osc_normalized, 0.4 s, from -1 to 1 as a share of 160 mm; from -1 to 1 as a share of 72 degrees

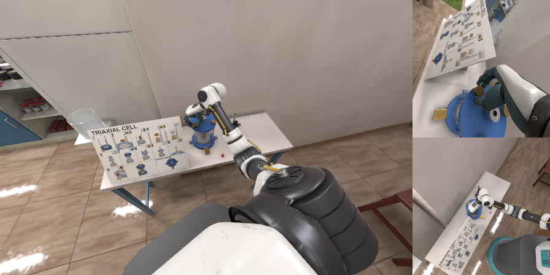R 522 -303 191, 0 0 -100, 73 69 -1, 28, tips 14 25 124, 24 68 126, 6 68 125, -10 40 65, -21 39 59. Base. Head -35 50. Camera 57 -50 714, 52 -37 -77, -58 -81 0

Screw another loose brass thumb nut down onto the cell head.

[0.005, 0.001, 0.002, 0.001, -0.003, 0.290, 0.87, 0.010, 0.110, -0.036, -0.009, -0.054, -0.019, -0.003, -0.042, -0.019, 0.000, 0.000, -0.013, 0.004, 0.000, -0.010, 0.000, 0.000, 0.000, 0.000, 0.000]
